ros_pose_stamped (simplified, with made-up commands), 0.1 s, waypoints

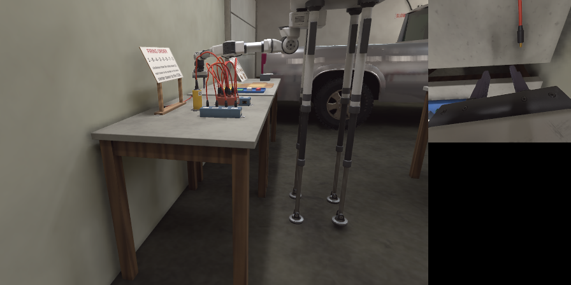R 879 -166 869, 1 -8 -100, 98 17 0, 44. Base. Camera 226 1855 1102, 25 -92 -31, -97 -26 -3
pose: {position: {x: 0.8786, y: -0.1664, z: 0.8686}, orientation: {x: 0.642, y: 0.765, z: -0.027, w: 0.031}}
gripper: {position: 0.0438}
base: {forward: 0.0000, left: 0.0000, turn_left: 0.000}

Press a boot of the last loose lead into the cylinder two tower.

pose: {position: {x: 0.8990, y: -0.1407, z: 0.8637}, orientation: {x: 0.640, y: 0.745, z: -0.122, w: 0.142}}
base: {forward: 0.0002, left: -0.0003, turn_left: 0.000}
